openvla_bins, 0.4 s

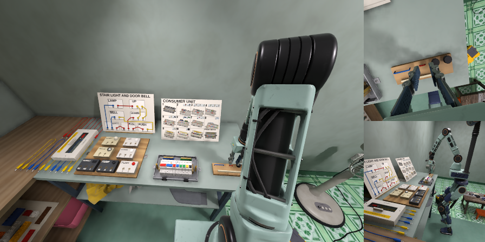R 301 233 695, 0 76 65, 100 3 -3, 29. Base. Camera 696, 0 -76 -65

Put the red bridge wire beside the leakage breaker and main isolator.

127 129 130 124 129 129 54 128 128 128
